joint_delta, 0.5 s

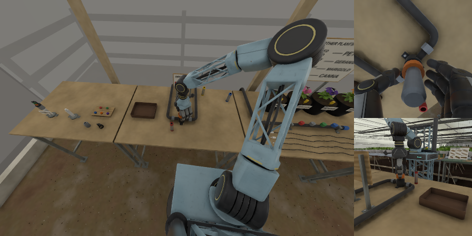R joints 19 45 58 117 -52 50 -151, 580 249 95, 0 0 -100, -76 -65 0, 66, tips 0 -46 176, 30 42 178, 0 44 178, -30 43 178. Torso joints 495. Camera 13 213 817, 58 8 -81, 13 -99 0

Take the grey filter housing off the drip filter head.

R528469541492545534469499t500500500i500500500m500499500r500500500
